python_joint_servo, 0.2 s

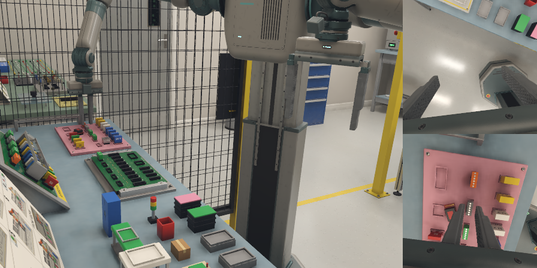R joints -18 101 -40 105 86 -31 135, 290 -652 55, 0 0 -100, -86 50 0, 22. L joints 76 58 -70 114 -94 100 -125, 542 333 299, 0 0 -100, 0 -100 0, 128. Torso joints 886. Base. Camera 1381 531 514, -82 -48 -30, -52 86 4
right.servo_j([-0.316, 1.770, -0.699, 1.831, 1.505, -0.539, 2.352])
right.gripper.move(0.022)
left.servo_j([1.328, 1.008, -1.225, 1.987, -1.634, 1.748, -2.190])
left.gripper.move(0.128)
torso.move(0.886)
base.move(0.000, 0.000, 0.000)

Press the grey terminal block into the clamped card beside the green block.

right.servo_j([-0.325, 1.714, -0.672, 1.803, 1.459, -0.567, 2.357])
